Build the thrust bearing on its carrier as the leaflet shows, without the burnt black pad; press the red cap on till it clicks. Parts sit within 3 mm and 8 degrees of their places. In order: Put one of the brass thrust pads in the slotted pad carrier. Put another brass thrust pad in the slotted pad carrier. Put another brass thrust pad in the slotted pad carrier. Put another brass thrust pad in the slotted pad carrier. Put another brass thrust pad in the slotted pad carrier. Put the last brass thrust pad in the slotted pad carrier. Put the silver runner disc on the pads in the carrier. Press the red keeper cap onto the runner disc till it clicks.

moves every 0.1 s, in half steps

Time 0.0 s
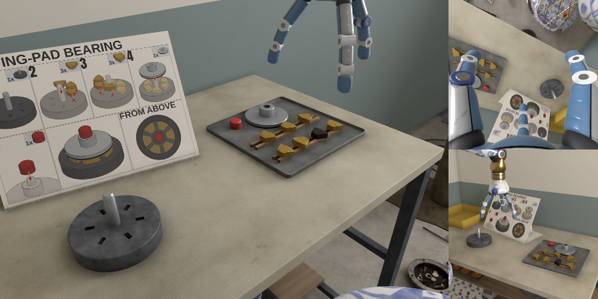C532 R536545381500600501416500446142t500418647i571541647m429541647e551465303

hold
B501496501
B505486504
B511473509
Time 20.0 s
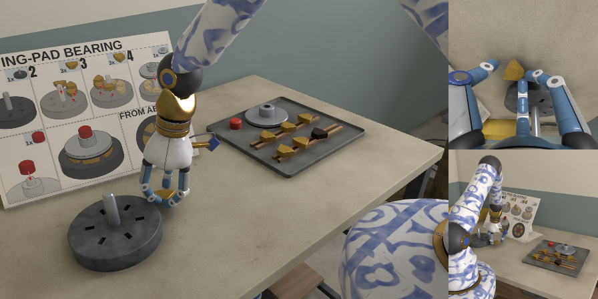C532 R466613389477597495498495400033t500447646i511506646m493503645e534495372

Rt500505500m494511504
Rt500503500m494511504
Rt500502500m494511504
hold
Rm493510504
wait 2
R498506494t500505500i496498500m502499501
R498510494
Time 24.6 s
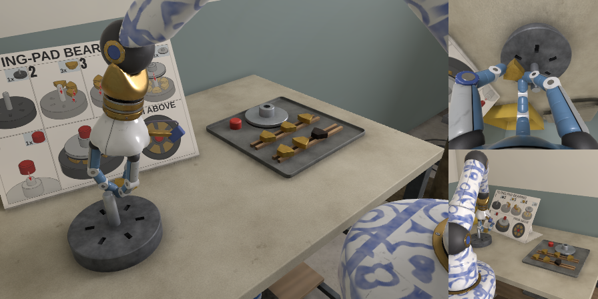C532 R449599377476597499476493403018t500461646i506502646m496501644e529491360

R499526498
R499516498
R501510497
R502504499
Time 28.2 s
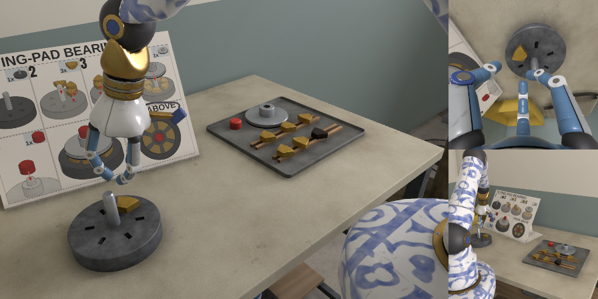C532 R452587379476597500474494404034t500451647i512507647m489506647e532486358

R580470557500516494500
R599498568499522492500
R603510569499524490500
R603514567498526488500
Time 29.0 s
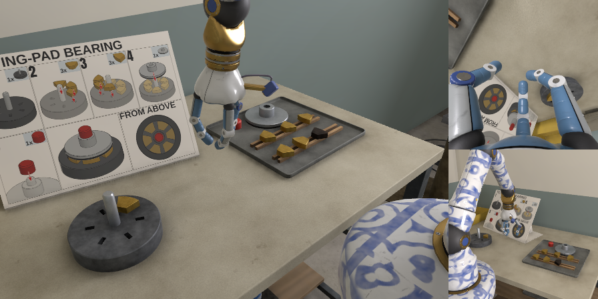C532 R495590407490599503442496418034t500451647i512507647m489506647e550478363

R601514569497526491500
R603514567497526491500e520504521
R600518565496524489500
R593532562497522491500
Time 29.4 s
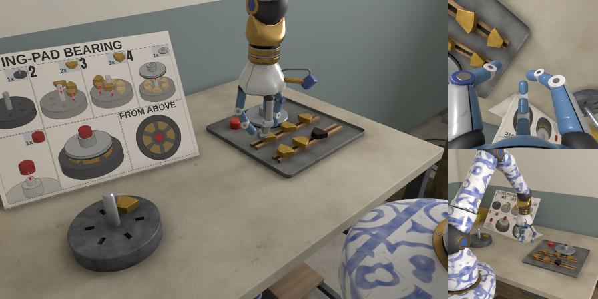C532 R517594421497600501428499431034t500451647i512507647m489506647e555479368

R582544557497518492500
R554546537499510496500
R527540516499504498500
R508528504
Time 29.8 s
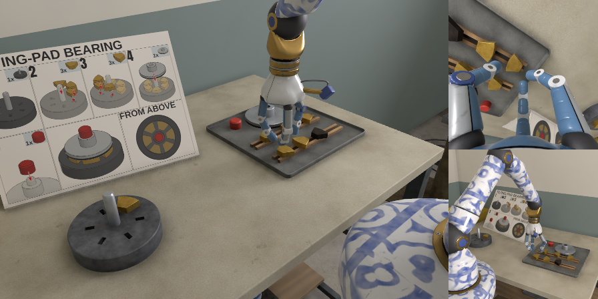C532 R528603428500600499423499436034t500451647i512507647m489506647e557484376

R503514501
R500504500502500499500
hold
hold
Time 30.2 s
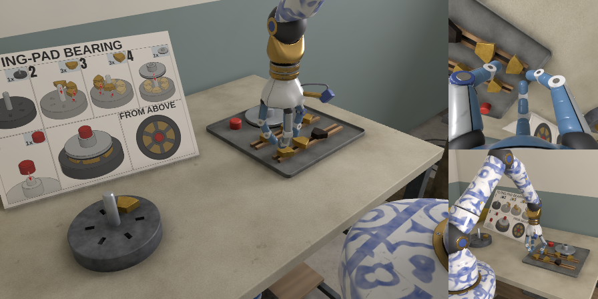C532 R528605428500600500423500436034t500451647i512507647m489506647e556485377

hold
R498510501500502500500
R498522501
R498530501500502500500
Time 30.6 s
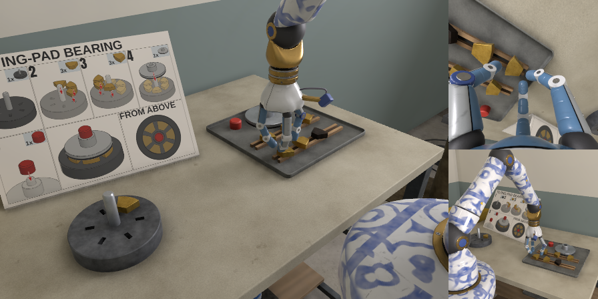C532 R527608428500600500423500436034t500451647i512507647m489506647e555486378

R500530500
R500524500
R500516500
hold
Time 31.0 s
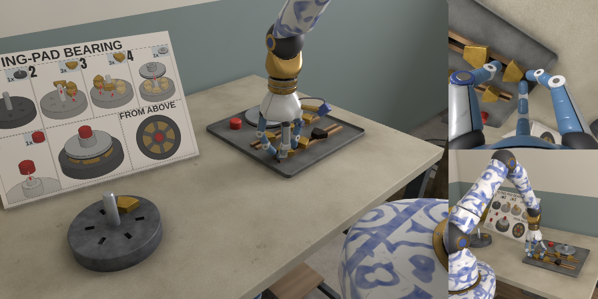C532 R527612428500600500422500437034t500451647i512507647m489506647e554489380

hold
hold
Rt500505500i496497500m505497500
hold
Rt500505500i495497500m505497500
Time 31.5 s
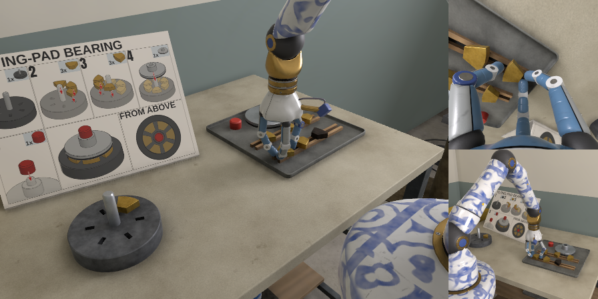C532 R527612428500600500422500437026t500455647i509505647m492504647e554489380

Rt500505500i495497500m505497500
Rt500505500i495497500
Rt500505500
Rt500503499i494497496m506497496
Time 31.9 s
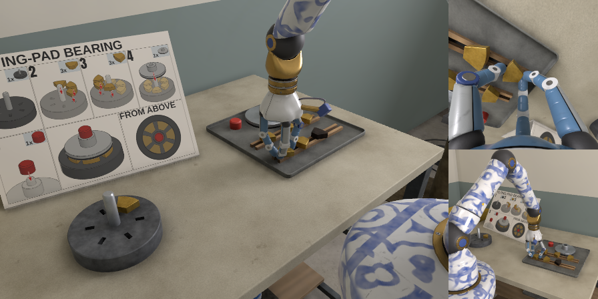C532 R527612428500600500422500437021t500459647i507503648m494503648e554489380

Rt500509498i488494492m514493491
Rt500515496i481490486m520489485
Rt500516496i480490486m521489485
Rt500516496i480490486m521489485
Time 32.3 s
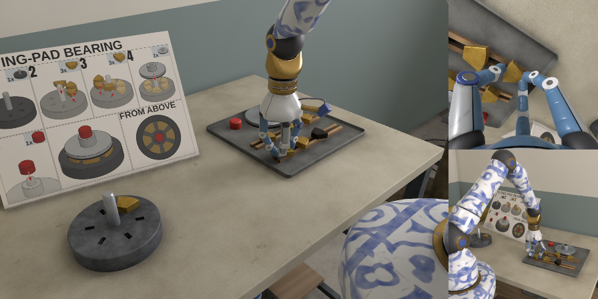C532 R527612428500600500422500437018t500461646i506502647m495502647e554489380

R500494500
R500484500
R499466498
R494446496500498500500
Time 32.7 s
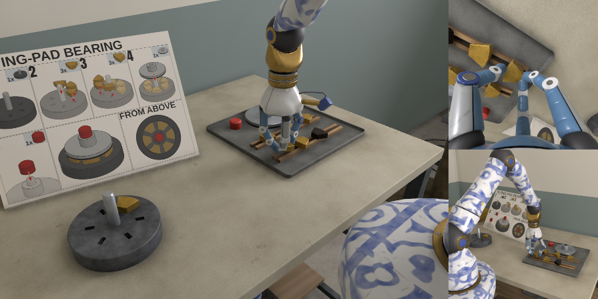C532 R527607428500600500423500437018t500461646i506502647m495502647e555487379

R476426485500486500500
R452416472500470500500
R425434453500454500500
R402460440500440500500
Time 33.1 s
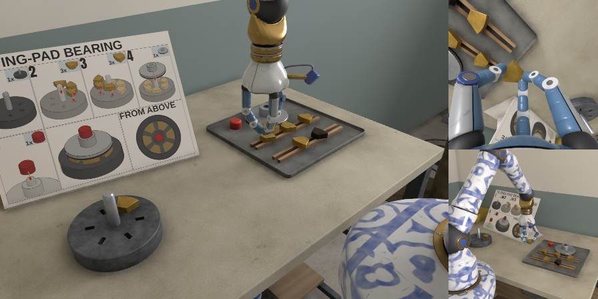C532 R515593420500600501441500419018t500461646i506502647m495502647e556480370

R392478435499434498500
R391486433498434501500
R393488433498434501500e458512487
R393488433500434500500
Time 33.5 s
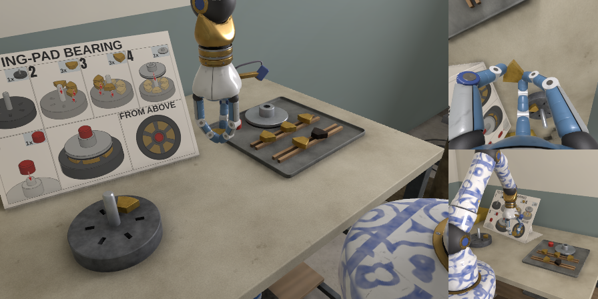C532 R491589406500600500487500401018t500461646i506502647m495502647e548482367

R390488431501434502500
R391488433499436503500
R391488433499436503500
R391488433501434502500
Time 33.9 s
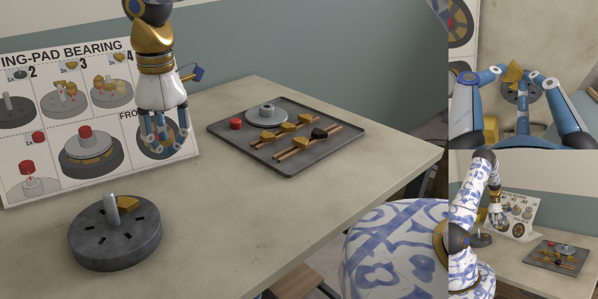C532 R467587392500600500536500407018t500461646i506502647m495502647e537488366

R393490433501436502500
R396494436500442500500
R409502442501458502500
R427512453501476502500
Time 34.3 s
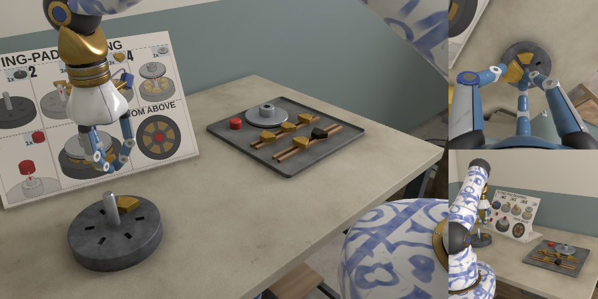C532 R446587379500600500567500426018t500461646i506502647m495502647e524499363

R458530470
R484550484
R499558492
R504556494
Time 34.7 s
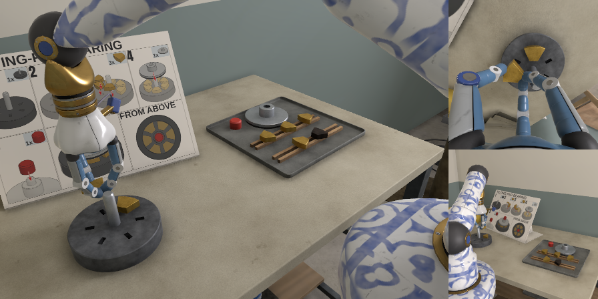C532 R443597375500600500569500428018t500461646i506502647m495502647e518505362

R505544496
R504530499
R502518499
R502510499
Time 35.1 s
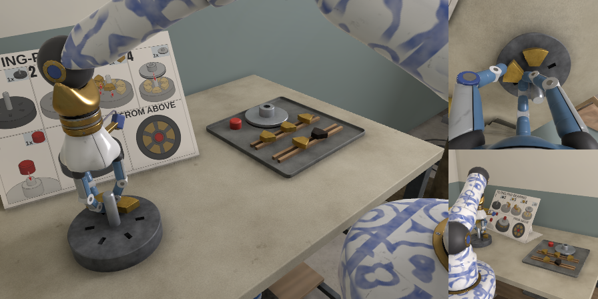C532 R443604374500600500569500427018t500461646i506502647m495502647e517508363

R502504499
hold
hold
R501502502
R501506502
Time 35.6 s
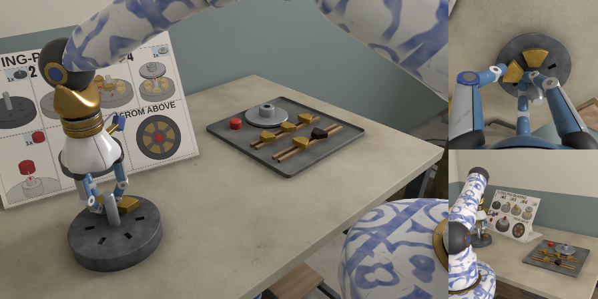C532 R443604374500600500569500427018t500461646i506502647m495502647e517508363

R501508502
R501506502
R500506500
R500506500
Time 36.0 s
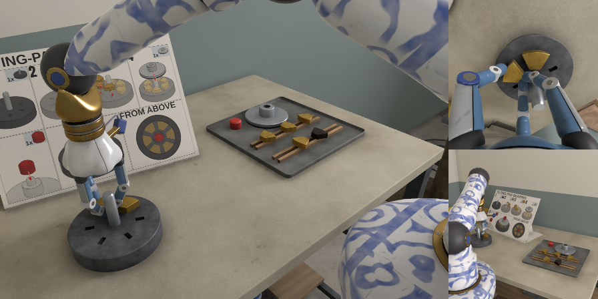C532 R443606375500600500569500427018t500461646i506502647m495502647e516509363

R500506500
R502506499
hold
R500500500
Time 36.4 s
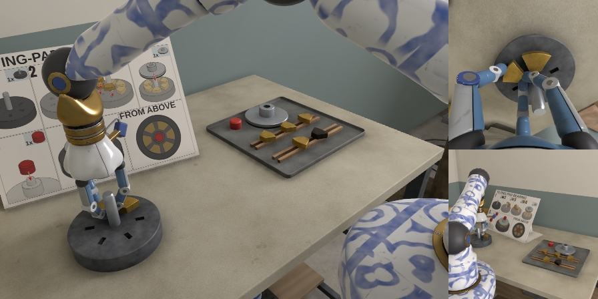C532 R443607375500600500569500427018t500461647i506502647m495502647e516509363

Ri480490486
hold
Rt500493500i497500497m504498497
Rt500487500i503503500m496503500
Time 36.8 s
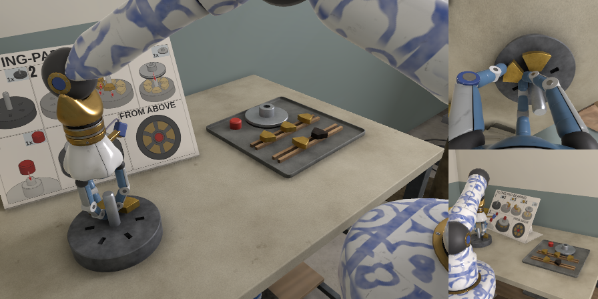C532 R443607375500600500569500427019t500459647i506502646m495502647e516510363

Rt500486500i503504500
Rt500489500i504504500m496503500
Rt500499500m496503500
Rt500504500i503501500
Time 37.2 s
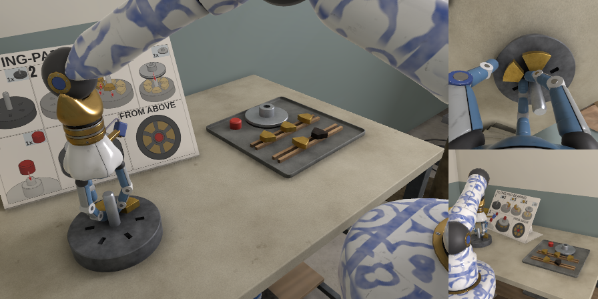C532 R443607375500600500569500427035t500446647i510506646m490505647e516510363

Rt500506500
hold
Ri501501501
Ri502501501
Ri502501502
hold
Ri502500501
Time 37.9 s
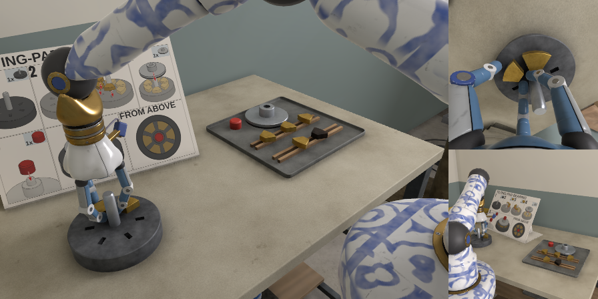C532 R443607375500600500569500427035t500451647i512507647m489507647e516510363

hold
R500496500i502499499
R501486502i502498499
R501466502i502498499
R501446502i499500500
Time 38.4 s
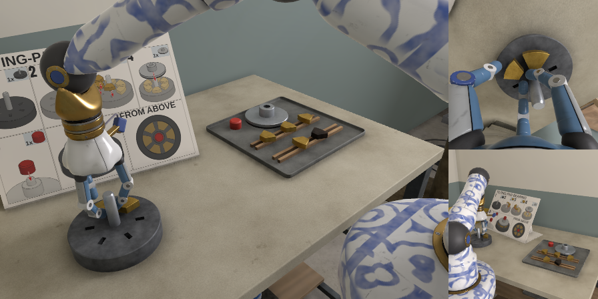C532 R443604375500600500569500427035t500451647i513506646m489507647e517508363

R499420504
R504402513500504500500
R534426537500516500500i499501500
R565464562499532498500
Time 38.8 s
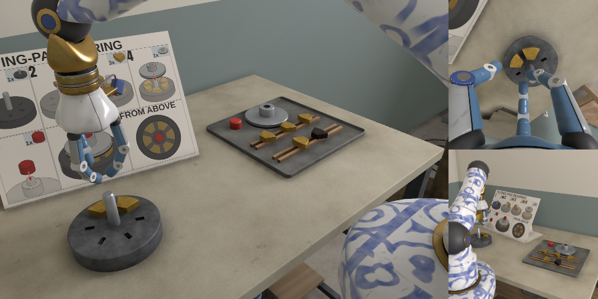C532 R446587379499600501565501424034t500451647i512506647m489507647e523499363

R584492579497548499500
R587506583498556501500e551464519
R589512582500558500500
R589510582499560498500
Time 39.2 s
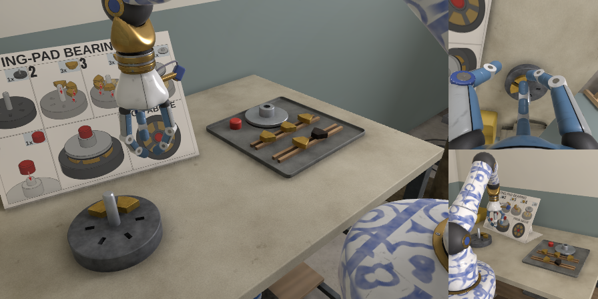C532 R465587396499600500531500405034t500451647i512507647m489507647e534491367

R589510582499560498500
R589512582499558498500
R591512581501558497500
R589512582501558497500
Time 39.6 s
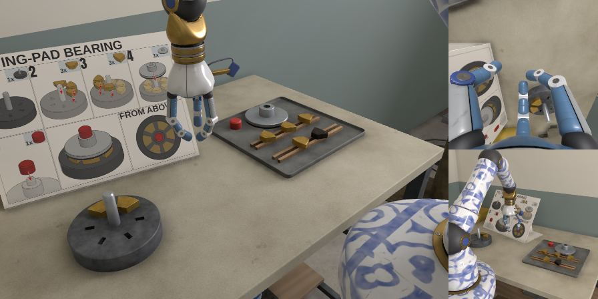C532 R484590413499600500487500401034t500451647i512507647m489507647e543488372

R588512580500560500500
R589512582500560500500
R589514582499558498500
R586518581499556498500
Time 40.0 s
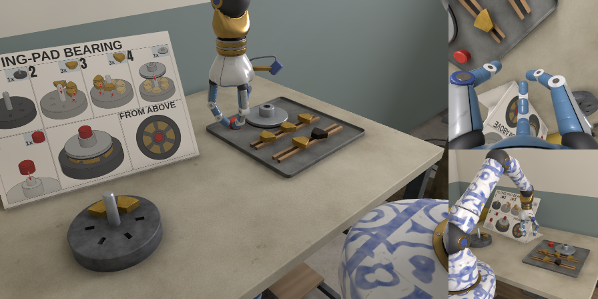C532 R503593431500600499446499416034t500451647i512507647m489507647e549489377

R582530576502550499500
R572542564502540499500
R546544544502524499500
R522540520
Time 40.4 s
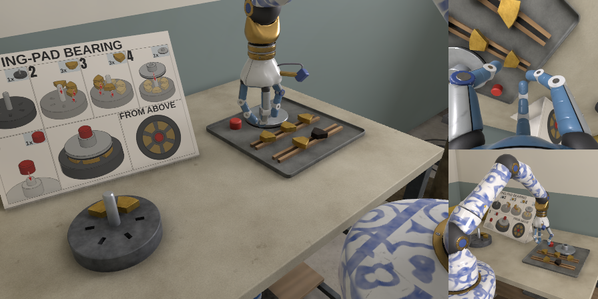C532 R518601444500600500424500436034t500451647i512507647m489507647e553494385

R506528506
R501514502500500500500
R500506500
hold
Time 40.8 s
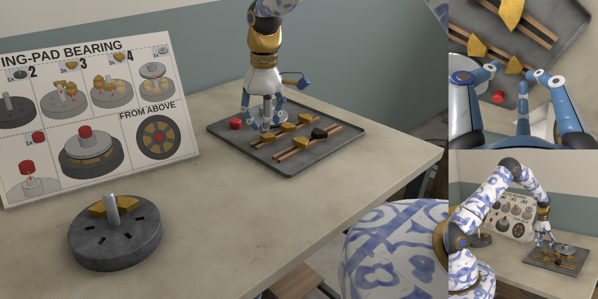C532 R519605445500600500423500436034t500451647i512507647m489507647e553496387

hold
hold
R499508498500502500500
R497520499500504500500
R498528501
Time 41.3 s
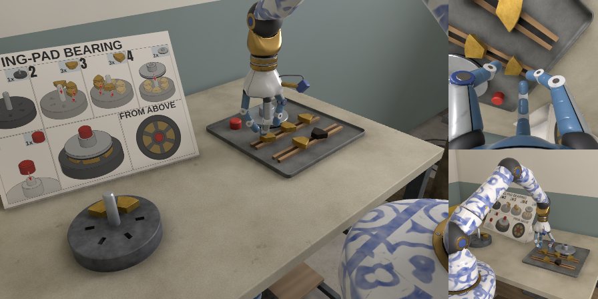C532 R519607445500600500422500437034t500451647i512507647m489507647e552497387

R500530500
R500524500
R500514500
R500506500
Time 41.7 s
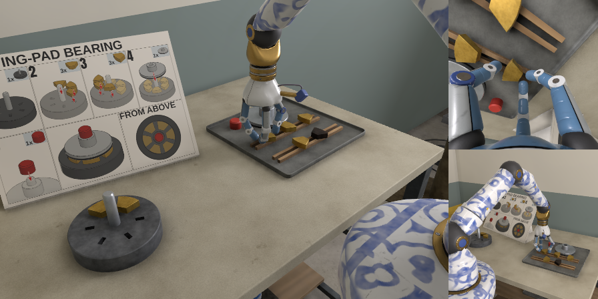C532 R519612445500600500422500437034t500451647i512507647m489507647e551500389

hold
R500500500
hold
Rt500503500i498498500m503498500
Rt500505500i496497500m504497500
Rt500505500i496497500m505497500
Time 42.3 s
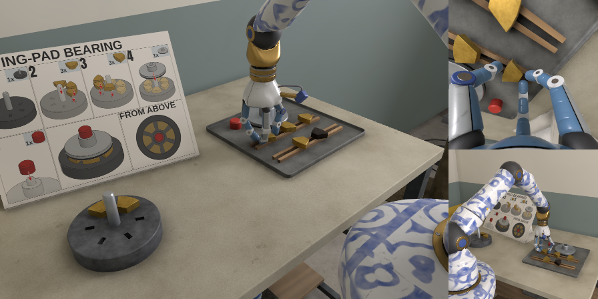C532 R519612445500600500422500437030t500454647i510506647m490506647e551500389

Rt500505500i495498500m505497500
Rt500505500i495498500m505497500
Rt500505500i496498500
Ri495497497m505497497
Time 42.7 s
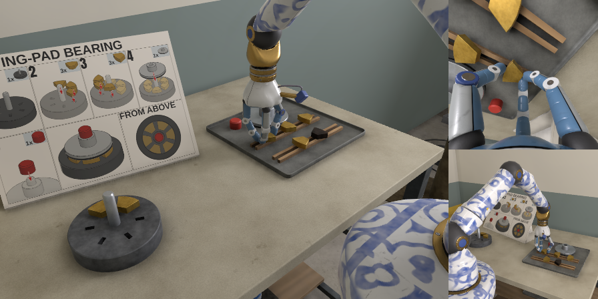C532 R519612445500600500422500437021t500459647i507504648m494503648e551500389

Rt500508498i488494492m512493491
Rt500514496i482490486m519490486
Rt500515495i481490486m520490485
Rt500516496i480490487m521489486
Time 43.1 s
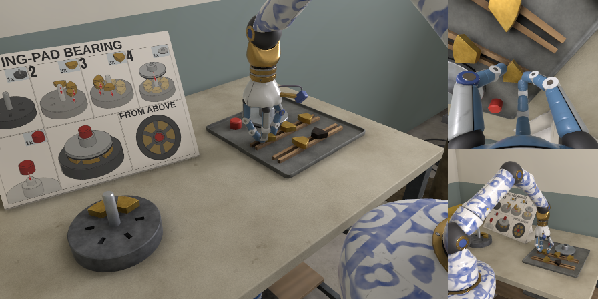C532 R519612445500600500422500437018t500460646i506502646m495502646e551500389

hold
R500494500m520489486
R500484500i480490486
R499468498
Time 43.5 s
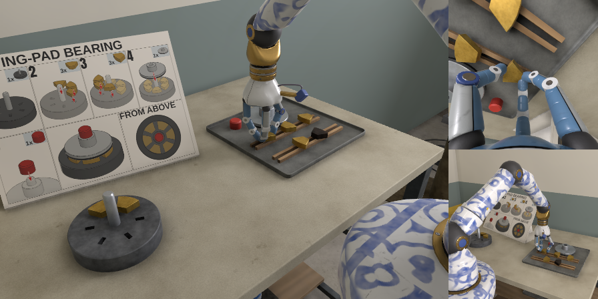C532 R519611445500600500422500437018t500461646i506502647m495502647e551499388

R496450495e499472477
R483426480500504500500
R468416460500508500500
R447434436500512500500
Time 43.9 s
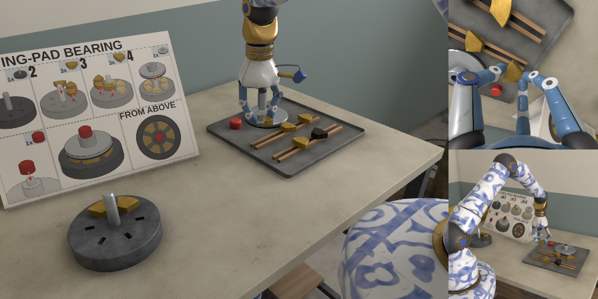C532 R515597441499600500420500440018t500461646i506502647m495502647e551491381

R430458418499516498500
R421476409499518498500
R419484405500518500500
R419486405500518500500
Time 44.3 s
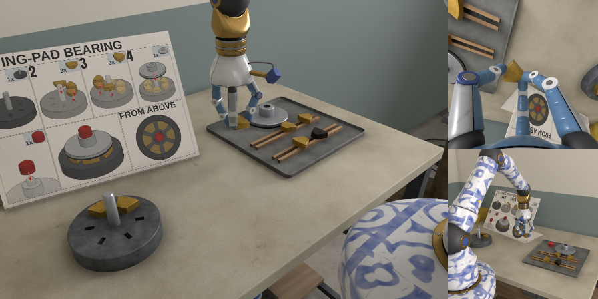C532 R499591422500600501413500450018t500461646i506502647m495502647e545485370

R419486405497518499500
R419486405497516499500
R420488407500516500500
R420488407500518500500
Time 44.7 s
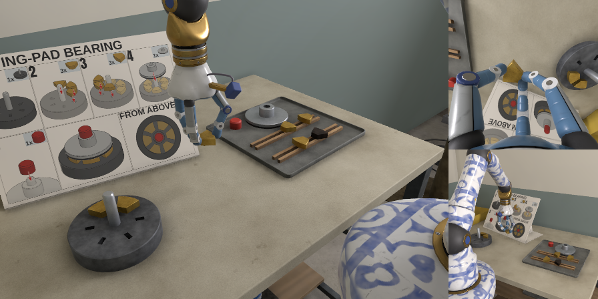C532 R481588402500600500408500462018t500461646i506502647m495502647e537484360

R419488405500518500500
R418492405498516501500
R421496409498516501500
R433502421500512500500
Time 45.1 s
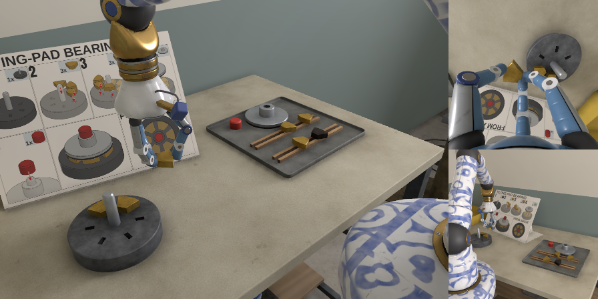C532 R463586382500600500403500474018t500461646i506502647m495502647e529486351

R447510438
R466530463
R480548484
R489558493e476526498
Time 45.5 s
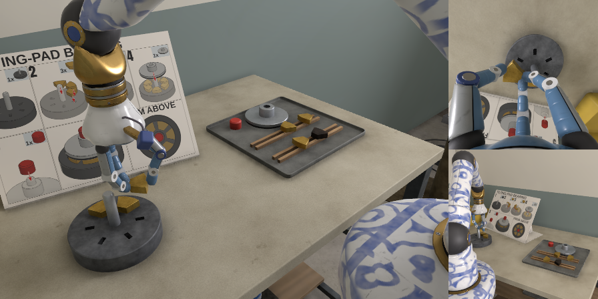C532 R455592372501600500403501477018t500461646i506502647m495502647e522491348

R492554496
R495542497
R496528501
R498518501
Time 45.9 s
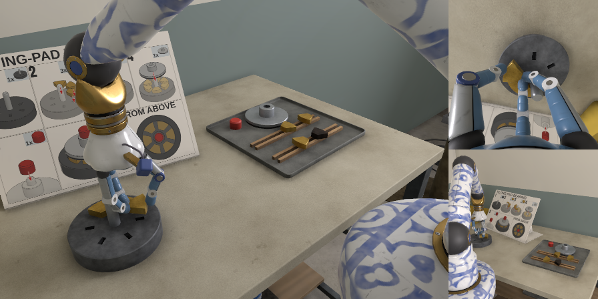C532 R454602372500600500403500476018t500461646i506502647m495502647e518496348

R500510500
R500504500
R500500500
hold
hold
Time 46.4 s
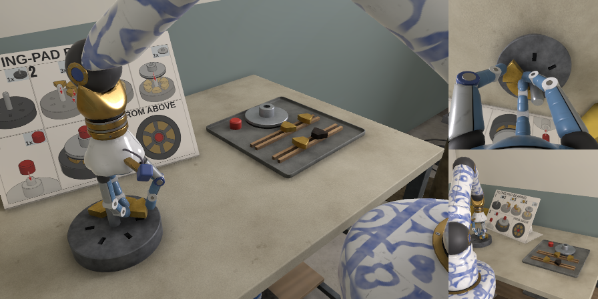C532 R453604372500600500403500476018t500461646i506502647m495502647e518497349

R500502500500502500500
R499508498
R499508498
R500506500
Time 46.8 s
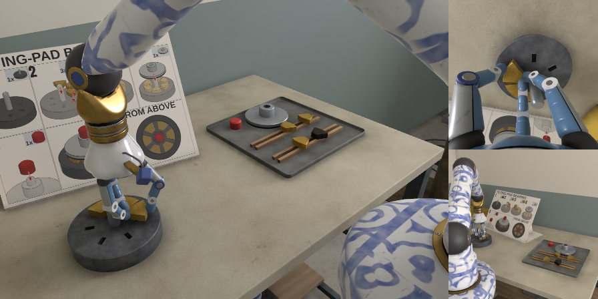C532 R453605372500600500403500477018t500461646i506502647m495502647e517498349

R500506500
R500508500
R500506500
R500506500
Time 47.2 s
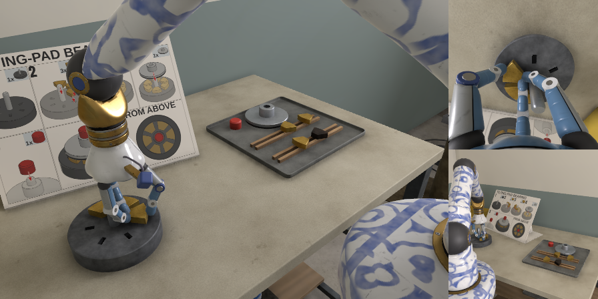C532 R453607372500600500403500477018t500461646i506502647m495502647e517499349

hold
hold
hold
Rt500488500i504503500m496503500
Rt500486500
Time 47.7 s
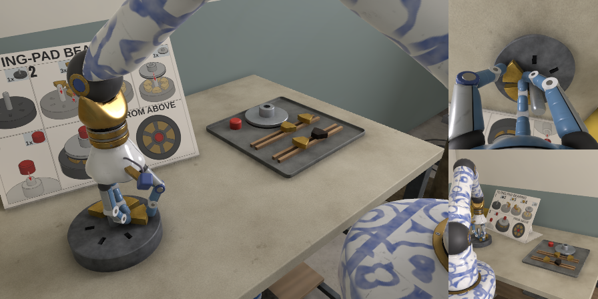C532 R453607372500600500403500477020t500459646i506502647m494502647e516499349

Rt500486500
Rt500494500i504503500m496503500
Rt500502500
Rt500505500i502502500
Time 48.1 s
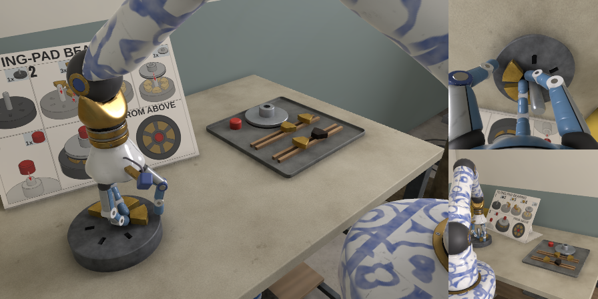C532 R453607372500600500403500477035t500447646i511506646m490506647e516499349

hold
Rm499501500
hold
hold
R502494499
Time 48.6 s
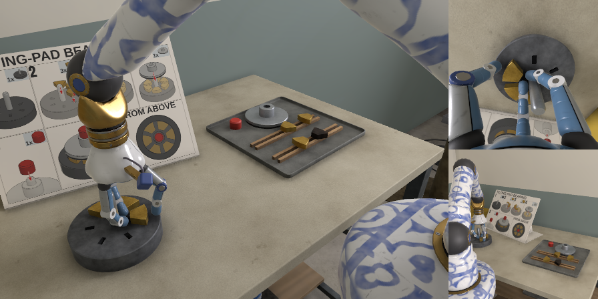C532 R453607372500600500403500477034t500451646i511507646m488507647e516499349

R502484499
R503460501
R503434503
R512408511
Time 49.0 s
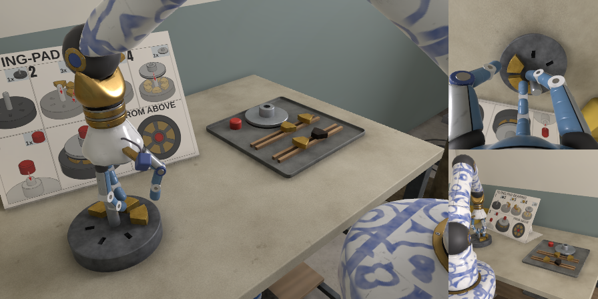C532 R454597372500600500403500477035t500451646i511507646m488507647e520495348

R527400523500498500500
R553436552500494500500
R576480582500488500500
R588506597497486499500
